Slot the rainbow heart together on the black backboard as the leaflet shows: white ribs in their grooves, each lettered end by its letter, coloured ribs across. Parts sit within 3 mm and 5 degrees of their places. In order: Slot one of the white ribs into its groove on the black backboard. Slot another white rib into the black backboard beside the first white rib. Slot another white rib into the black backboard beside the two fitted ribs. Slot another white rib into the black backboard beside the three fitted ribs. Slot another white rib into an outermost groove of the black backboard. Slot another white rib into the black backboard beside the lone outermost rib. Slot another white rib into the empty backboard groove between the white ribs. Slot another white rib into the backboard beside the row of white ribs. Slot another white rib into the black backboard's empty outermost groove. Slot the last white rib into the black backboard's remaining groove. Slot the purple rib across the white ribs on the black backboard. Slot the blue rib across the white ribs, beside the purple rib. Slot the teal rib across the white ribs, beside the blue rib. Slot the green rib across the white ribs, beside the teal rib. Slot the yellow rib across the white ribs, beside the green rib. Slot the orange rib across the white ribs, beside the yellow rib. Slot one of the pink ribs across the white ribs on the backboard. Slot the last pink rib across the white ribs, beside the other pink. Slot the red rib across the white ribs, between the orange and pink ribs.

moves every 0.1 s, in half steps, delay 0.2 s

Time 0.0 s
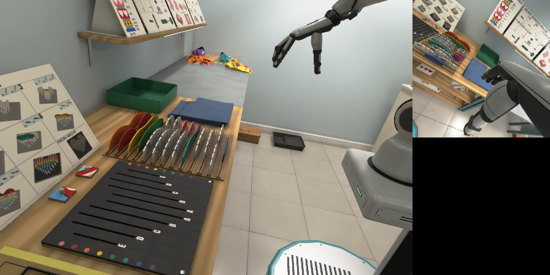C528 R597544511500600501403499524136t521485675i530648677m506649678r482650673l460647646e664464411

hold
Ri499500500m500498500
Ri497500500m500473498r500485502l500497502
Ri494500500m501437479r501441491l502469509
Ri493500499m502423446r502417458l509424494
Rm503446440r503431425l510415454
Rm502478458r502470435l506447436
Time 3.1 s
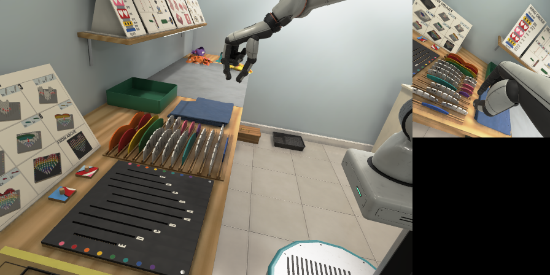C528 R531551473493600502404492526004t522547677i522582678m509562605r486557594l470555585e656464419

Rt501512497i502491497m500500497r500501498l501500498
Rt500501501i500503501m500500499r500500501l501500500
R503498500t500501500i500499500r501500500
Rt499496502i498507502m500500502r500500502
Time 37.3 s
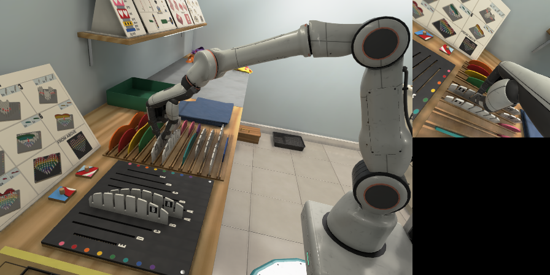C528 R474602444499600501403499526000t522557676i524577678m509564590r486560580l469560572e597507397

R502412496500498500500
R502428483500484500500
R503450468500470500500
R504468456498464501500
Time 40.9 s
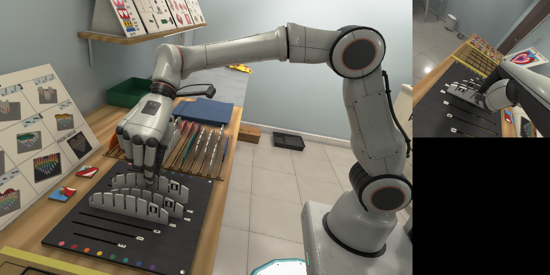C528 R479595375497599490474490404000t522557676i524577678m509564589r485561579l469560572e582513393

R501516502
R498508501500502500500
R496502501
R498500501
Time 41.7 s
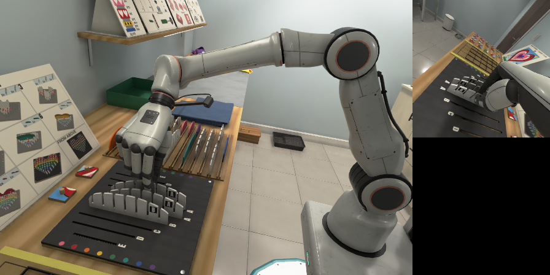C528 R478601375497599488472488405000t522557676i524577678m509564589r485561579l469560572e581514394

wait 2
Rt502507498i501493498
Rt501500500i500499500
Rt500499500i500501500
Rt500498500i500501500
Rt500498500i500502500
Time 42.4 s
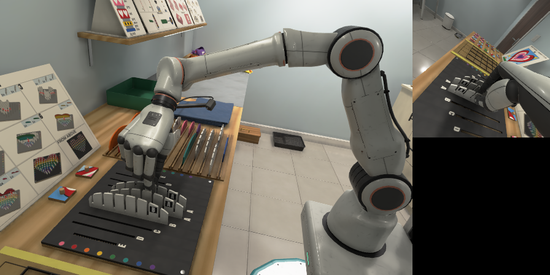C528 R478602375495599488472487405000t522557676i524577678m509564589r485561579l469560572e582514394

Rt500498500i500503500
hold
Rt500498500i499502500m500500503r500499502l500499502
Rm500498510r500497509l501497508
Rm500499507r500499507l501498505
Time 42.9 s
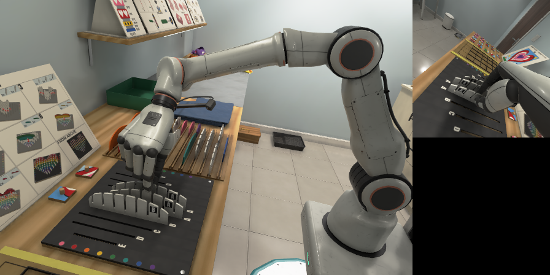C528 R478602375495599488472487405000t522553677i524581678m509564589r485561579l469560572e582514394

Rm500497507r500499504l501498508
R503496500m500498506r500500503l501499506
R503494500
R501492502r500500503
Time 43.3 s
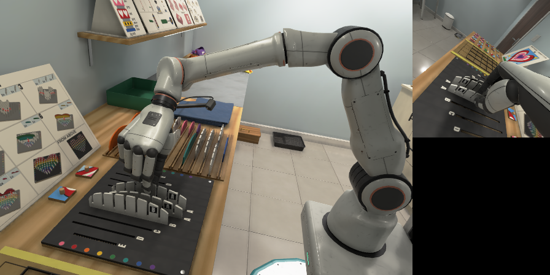C528 R478602375495599488472488405000t521552677i523582678m509562598r485559587l469557579e582514394

R501490502m499501502r500500503l501500501
R503486500m499501502r500500503
R503486500m500501502
Rm500501502r500499502
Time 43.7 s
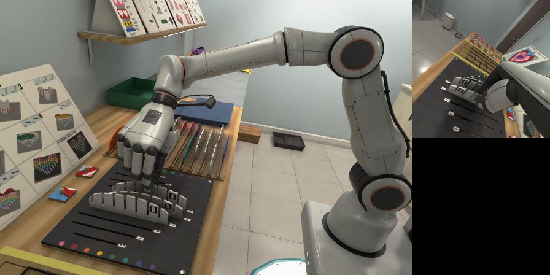C528 R478601375495599488472488405000t521552677i523582678m509560603r486558591l470556584e582513394

Rm500501501
hold
hold
R501472502500502500500
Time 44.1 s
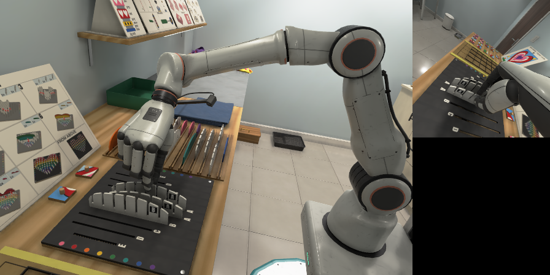C528 R478599375495599488472487405000t521552677i523582678m509562605r486557593l470556584e583513393

R502450506500508500500
R505450524500520500500
R507466542500530500500
R506476554500536500500
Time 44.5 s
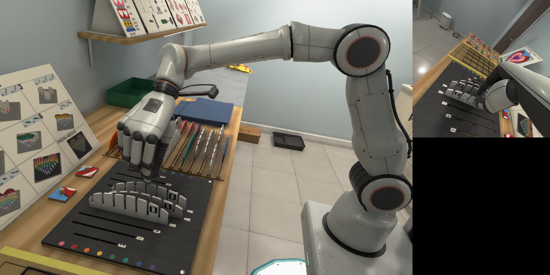C528 R478593376495599489468487406000t521552677i523582678m509562605r486557593l470556584e585512393

R505484556502536499500
R507490558503536500500
R508494560503536500500
R509494561503538500500
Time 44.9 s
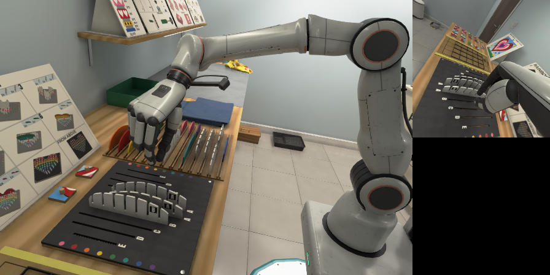C528 R479588388493599490444488418000t521552677i523582678m509562605r486557593l470556584e593508394

R508496560501538502500
R507498558503536500500
R507498558502536499500
R507498558502536499500
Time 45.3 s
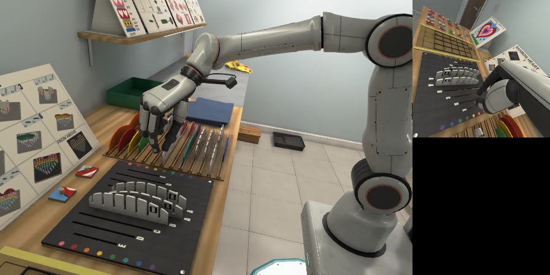C528 R480588401491599493423488438000t521552677i523582678m509562605r486557593l470556584e601505393

R507500558503536500500
R506500561503538500500
R508498560503538500500
R507500558503536500500
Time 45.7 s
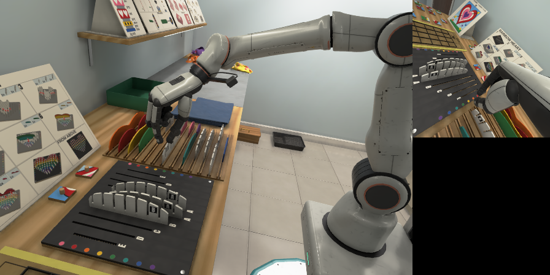C528 R481588415490599495408489462000t521552677i523582678m509562605r486557593l470556584e606504393

R507500558504536499500
R505504559503536498500
R505504559502536499500
R505510556503536500500
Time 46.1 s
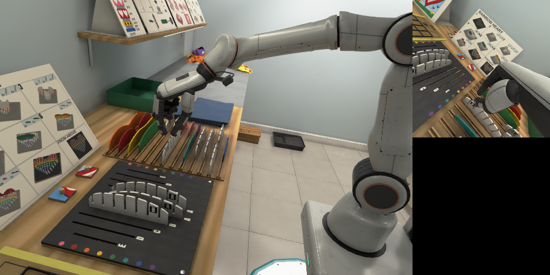C528 R482588428490599498401490489000t521552677i523582678m509562605r486557593l470556584e610503392

R506514554503536500500
R505520542503532500500
R503526530504528499500
R502518516504516499500
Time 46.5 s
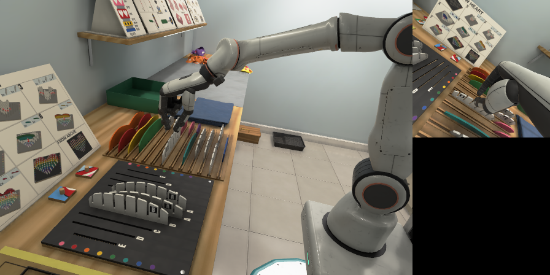C528 R483591440490600500402490516000t521552677i523582678m509562605r486557593l470556584e610503392

hold
hold
hold
hold
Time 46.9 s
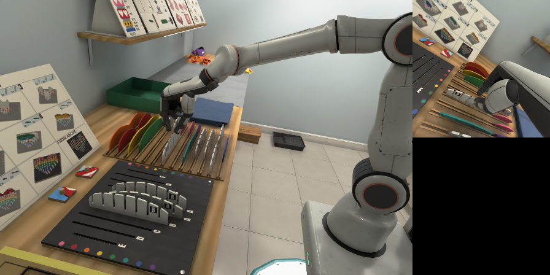C528 R483594443490600502404490526000t521552677i523582678m509562605r486557593l470556584e610503392

R502504499
R502512499
R502520499
R500524500
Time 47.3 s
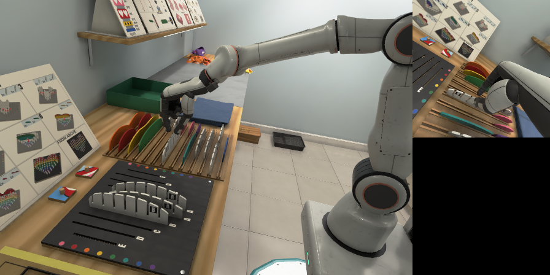C528 R483595443491600502404490525000t521552677i523582678m509562605r486557593l470556584e610503392

R503528500
R503528500t500503500i500496500
R503516500500500500500t500505500i500494500
R502504499t500505500i501494500
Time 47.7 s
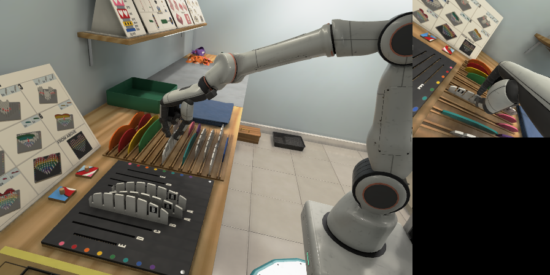C528 R483600443491600502404490525000t521552677i523582678m509562605r486557593l470556584e608504393

R502500499t500505500i501495500
Rt500505498i501494498m500500499
Rt501510496i502488495m500500496r500500496l500500497
Rt502514494i503484493m500499495l501500496
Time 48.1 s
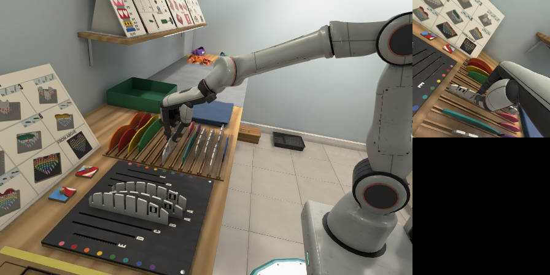C528 R483602443491600503404490525000t521555677i523578679m509562605r486557593l470556584e607504393

Rm500500495r500500496l501501496
Rt501514495m500500495r500500496l501501496
Rm500500496r500501496
Rm500500496r500501496l500501497
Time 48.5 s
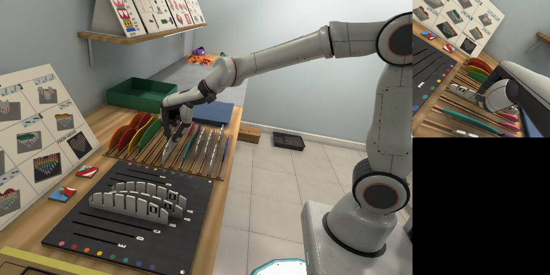C528 R483602443491600502404490525000t522556676i524576678m509562600r486557589l470556580e607504393

R503492500m500500496r500501496l500501497
R501470502m500500496r500501496l500501497
R501444502t502514496m500500496r500501496l500501497
R500422500m500501496l500501497
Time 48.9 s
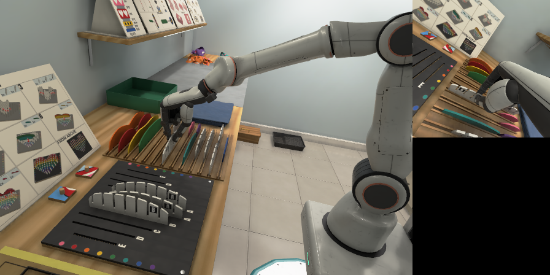C528 R483602443491600502404491525000t522556676i524576678m509562595r486558584l470558576e608504393

R502416499499498498500r499502498l500501498
R499428488499486498500m500502498
R497448477500472500500
R495468464500466500500t502514495r500502499
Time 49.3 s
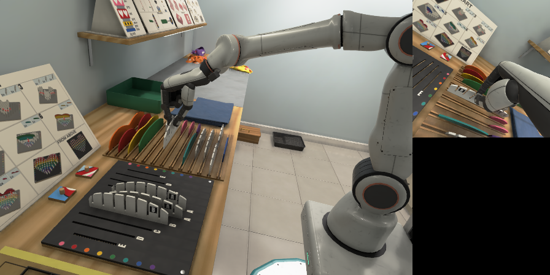C528 R483585443491600502403490524000t522557676i524576678m509563590r486560580l469559573e611503391

R493478455498464501500
R493488448497462500500
R493490448497462500500
R493494448498462501500
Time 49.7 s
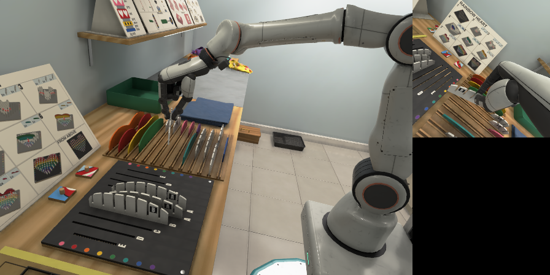C528 R482578434490600501400490498000t522557676i524576678m509564589r486561579l469559572e611503391

R493496448498462501500
R493498448497464500500
R491498449497464500500
R493500448497464500500
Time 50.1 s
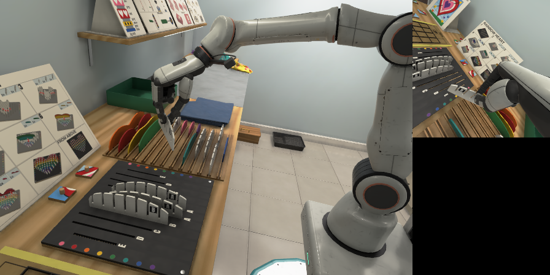C528 R480577424490600499404490474000t522557676i524576678m509564589r486561579l469559572e608504392

R493500448497464500500
R491500446497462500500
R491500446497462500500
R491502449497464500500
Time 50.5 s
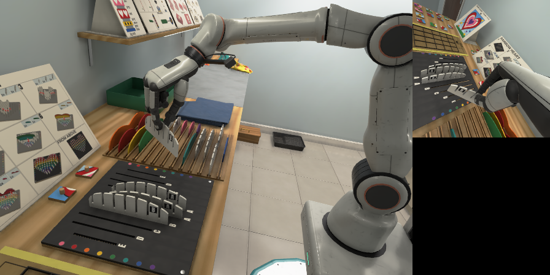C528 R478577411492600496416491446000t522557676i524576678m509564589r486561579l469559572e603505394

R493502448497464500500
R493504448497462500500
R493504448497462500500
R491506449497464500500
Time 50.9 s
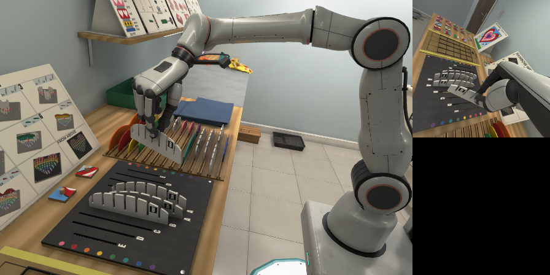C528 R476577400493600494435491425000t522557676i524576678m509564589r486561579l469559572e595508395

R491508449497464500500
R493516452499464498500
R494524456499466498500
R497542470497474500500
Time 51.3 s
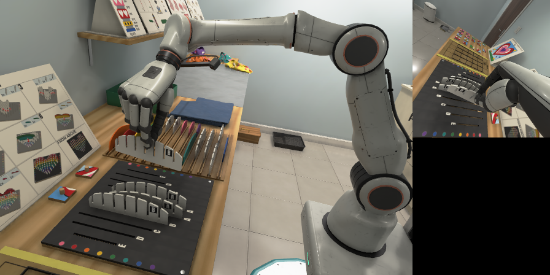C528 R474579388495600492458490410000t522557676i524576678m509564589r486561579l469559572e586512396

R499556486498484501500t503514496
R502556499500492500500
R503542500
R503524500
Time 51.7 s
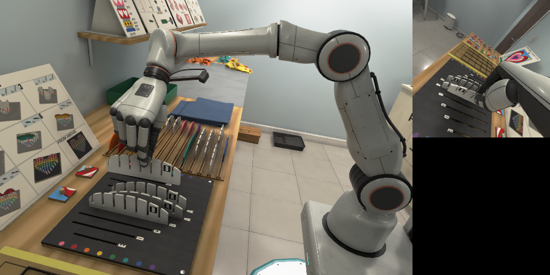C528 R473589383497600491474491404000t522557676i524576678m509564589r486561579l469559572e578516396

hold
hold
hold
R501506502500502500500
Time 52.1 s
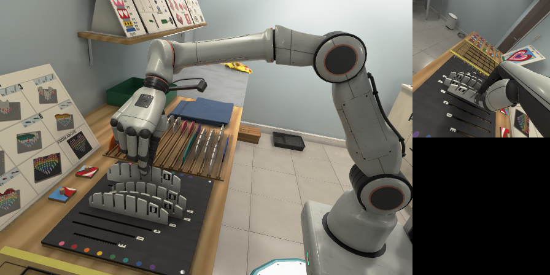C528 R473594383497600491475491404000t522557677i524576678m509564589r486561579l469559572e577517396

R501516502
R501520502500504500500
R503520500503504500500
R503516500
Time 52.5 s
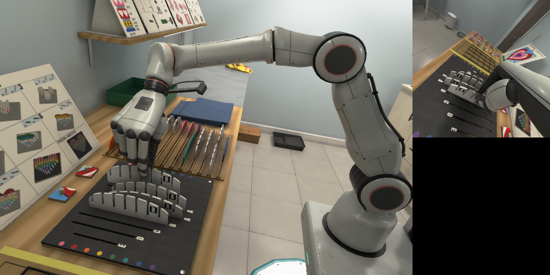C528 R473596383497600491474491404000t522557677i524576678m509564589r486561579l469559572e577517396

R502512499
R498508501
R496504501
R498502501t504514495
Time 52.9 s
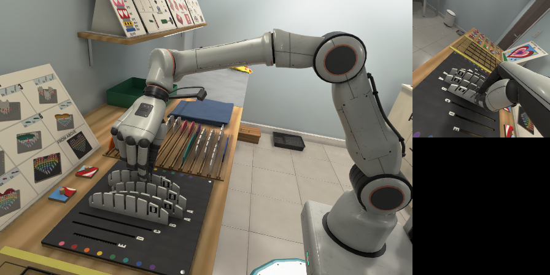C528 R473600383497600492472492404000t522557677i524576678m509564589r486561579l469559572e577517396

R503502500500500503500
R506504501501500504500
R507504500501500504500
hold
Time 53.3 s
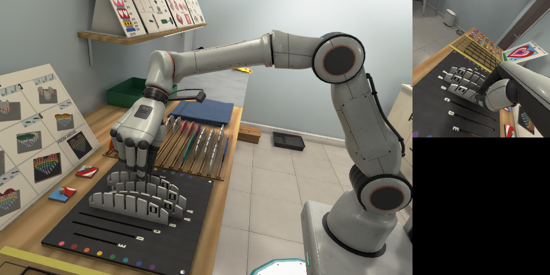C528 R472601383497600492472492404000t523557676i524576678m509564589r486561579l469559572e576518396

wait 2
Rt503511496i501489496
Rt501504499i500496499
R503496500t500499500i500501500
Rt500499500i500501500
R503494500t500498500i500502500
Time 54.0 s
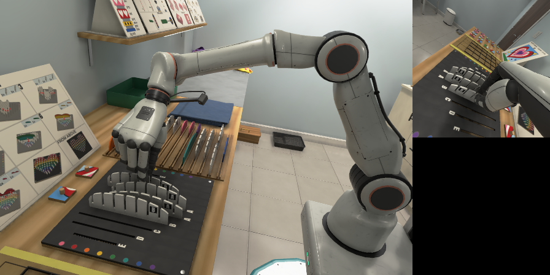C528 R473602383495600493472492404000t522557676i524577678m509564589r486561579l469559572e578517396

R501492502t501498500i500502500
R501486502t501497500i500503500
R503484500t500498500m500499502r500499501l500499501
Ri499502500m500497505r500497504l501497504
